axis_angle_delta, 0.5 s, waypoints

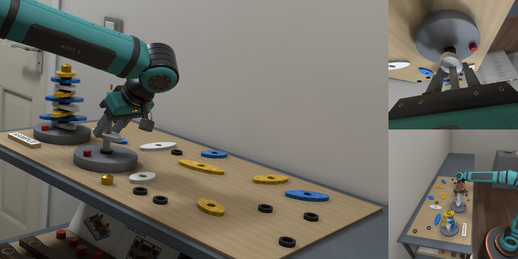R 607 83 90, -17 62 -77, -96 -27 0, 45. Base. Camera 61 -1079 417, 55 80 -23, 84 -54 11

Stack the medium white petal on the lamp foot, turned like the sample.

position: 0.0 -0.1 -3.0; rotation: -0.94 -0.20 -0.26 0.2; gripper: 6.2
base: 0.0 0.0 0.0
